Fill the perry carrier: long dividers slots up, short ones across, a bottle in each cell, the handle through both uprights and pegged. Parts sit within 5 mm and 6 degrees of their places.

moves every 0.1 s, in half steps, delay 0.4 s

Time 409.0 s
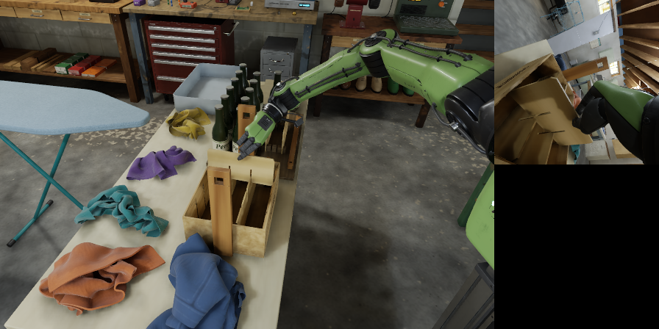C539 R496650450439580499473478406000t512543622i517555626m506545563r490543555e582574451

R501452499e500454500
R504456496e500458500
R503474497t508523489e501474501
hold
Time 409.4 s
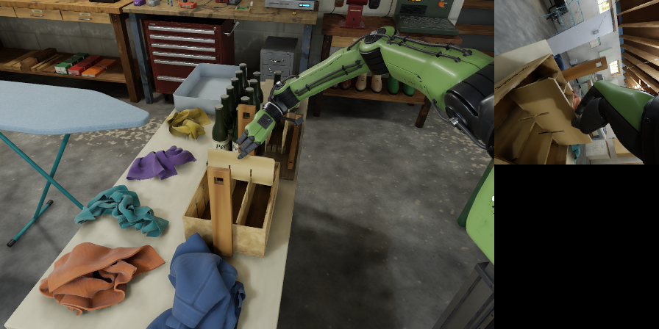C539 R496648450440580499473478406000t514543623i517555626m506545563r490543555e582572451

hold
hold
hold
Rt510523489
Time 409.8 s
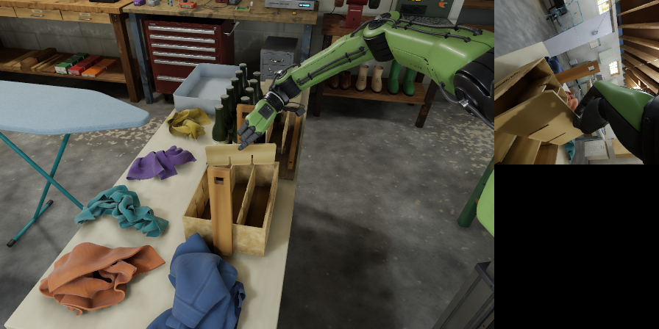C539 R496640449440580499473479406000t511543622i517554626m506545563r490543555e582564451

R501494499e500494500
R500484500e500484500
R500474500e500474500
R501474499e500474500
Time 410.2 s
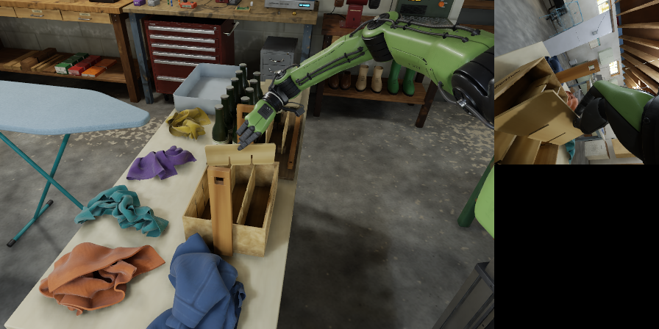C539 R496641450440580499473479406000t511543622i517554626m506545563r490543555e582564451

Re500484500
R501496499
Rt511524489
hold
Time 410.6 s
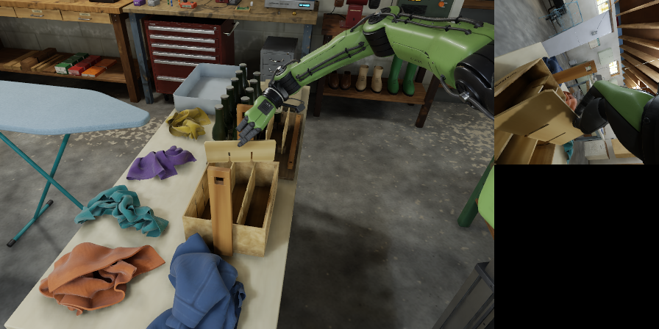C539 R496637450440580499473479406000t511543622i517554626m506545563r490543555e582561451

hold
R500500500499502501500
R500500500496506502500
R501502501490508502500
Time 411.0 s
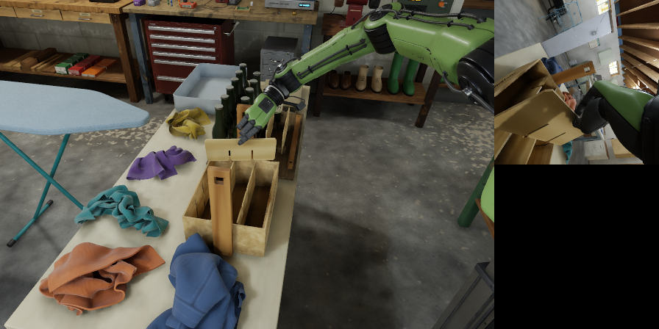C539 R496636450440580499473478406000t511543622i517554626m506545563r490543555e582559451

R503504503487512502500
R502506504486512504500
R501506501486512504500t512524488
R500508500486512504500
